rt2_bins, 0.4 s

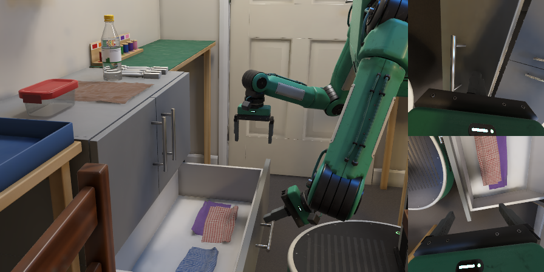R 439 -200 589, 0 0 -100, 100 0 0, 108. L 350 103 445, 86 0 -51, 51 0 86, 0. Base. Camera 249 1363 1127, 22 -92 -32, -97 -23 0

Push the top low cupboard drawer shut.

0 128 128 128 128 128 128 5 139 128 128 128 128 128 255 128 128 128
